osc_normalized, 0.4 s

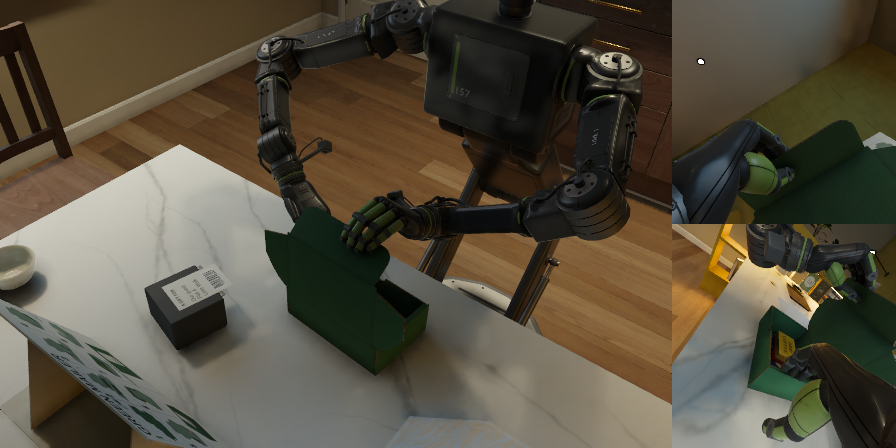R 444 -150 828, 9 21 -97, 33 92 23, 69, tips 15 5 124, 21 89 126, 3 90 125, -12 89 122, -28 91 109. L 548 6 994, 95 -22 -24, -23 6 -97, 0, tips 14 -40 125, 22 -55 125, 4 -53 125, -13 -52 122, -28 -56 110. Base. Camera 1212 498 1713, -61 -48 -64, -62 78 1

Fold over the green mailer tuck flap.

[-0.001, 0.002, 0.001, 0.000, 0.000, 0.000, -0.43, 0.000, 0.000, 0.000, 0.000, 0.000, 0.000, 0.000, -0.008, 0.003, 0.000, 0.000, 0.000, 0.000, 0.000, 0.000, -0.024, 0.001, -0.175, -0.039, -0.173, 0.000, 1.00, -0.030, 0.194, 0.097, 0.012, -0.096, 0.038, -0.002, -0.046, 0.019, -0.006, -0.044, 0.015, -0.014, -0.040, 0.012, 0.000, 0.000, 0.000]
